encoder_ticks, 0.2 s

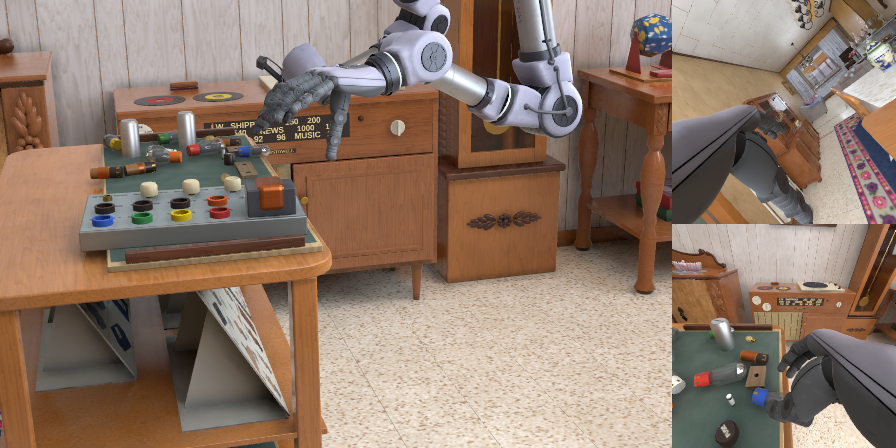R joints -45 20 120 -33 -85 155, 179 -491 86, 45 -31 -84, -56 -83 0, 41, tips 15 19 124, 23 74 125, 5 75 126, -11 40 66, -27 38 59. L joints -17 3 135 0 -45 0, 455 282 250, 59 4 -80, -80 5 -59, 96, tips 15 12 123, 26 -105 124, 5 -106 125, -16 -106 122, -40 -102 103. Torso joints 609. Base. Camera 1085 1566 573, -45 -84 -31, -88 48 -2
1538,2279,3411,1676,1077,3811,41,15,19,124,23,74,125,5,75,126,-11,40,66,-27,38,59,1852,2087,3586,2047,1541,2047,96,15,12,123,26,-105,124,5,-106,125,-16,-106,122,-40,-102,103,609,0,0,2048

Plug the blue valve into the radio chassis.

1546,2272,3395,1674,1082,3811,41,15,19,124,23,74,125,5,75,126,-12,40,65,-27,38,59,1852,2087,3586,2047,1542,2046,96,15,12,123,26,-105,124,5,-106,125,-16,-106,122,-40,-102,103,609,0,0,2048
